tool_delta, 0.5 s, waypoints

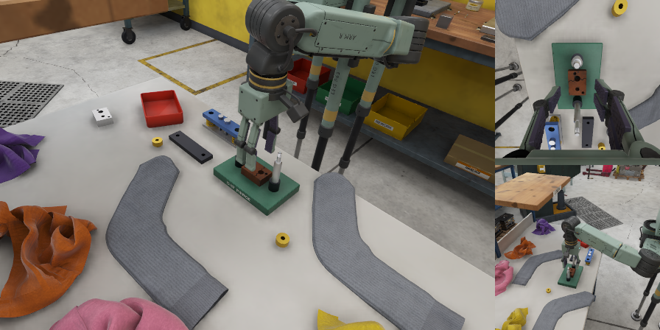R 50 391 491, 0 100 0, -70 0 -71, 58. Base. Camera 480, 5 66 75, 100 -7 0

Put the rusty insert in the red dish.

R500500543500500499500 B500500500
